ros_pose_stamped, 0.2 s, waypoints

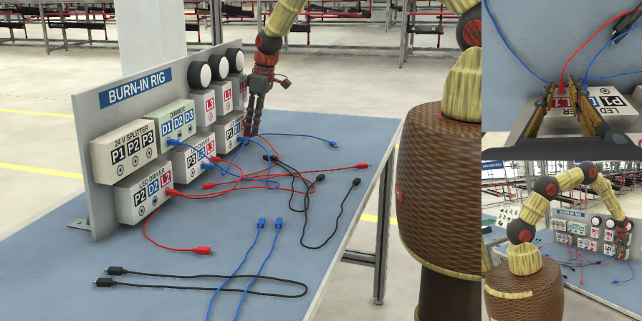R 533 -496 64, 19 -8 -98, 38 92 0, 30. Camera 572 1162 558, 1 -94 -35, -100 1 -4
pose: {position: {x: 0.5335, y: -0.4964, z: 0.0640}, orientation: {x: 0.195, y: 0.975, z: -0.020, w: 0.101}}
gripper: {position: 0.0299}

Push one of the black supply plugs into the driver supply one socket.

pose: {position: {x: 0.5125, y: -0.4752, z: 0.0921}, orientation: {x: 0.219, y: 0.971, z: -0.018, w: 0.094}}
